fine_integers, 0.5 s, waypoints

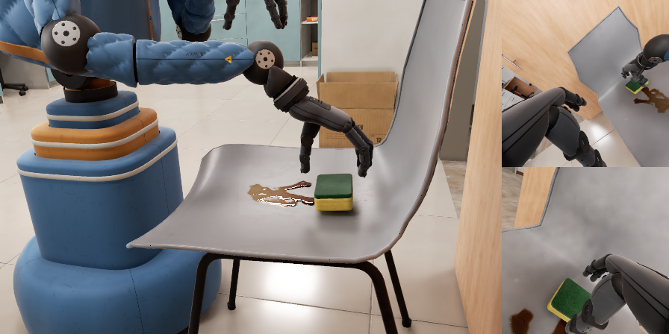R 631 -210 526, 7 1 -100, 100 7 7, 83, tips 17 -3 124, 28 96 125, 6 97 125, -17 97 121. L 431 19 757, 0 0 -100, -100 0 0, 96, tips 17 13 122, 29 -106 123, 6 -107 125, -18 -107 121. Camera 710 -962 823, -28 89 -37, 96 28 -5
63123,-20984,52554,21137,22670,902,8316,1727,-316,12378,2806,9582,12491,560,9719,12455,-1706,9673,12110,43090,1895,75685,22214,-22211,-46,9600,1686,1263,12196,2906,-10597,12349,560,-10688,12460,-1799,-10704,12098

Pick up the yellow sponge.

63318,-20921,48754,21126,22671,917,8058,1710,-248,12356,2847,9518,12478,560,9597,12458,-1741,9558,12113,43062,1881,75688,22219,-22210,-54,9600,1686,1263,12196,2906,-10597,12349,560,-10688,12460,-1799,-10704,12098
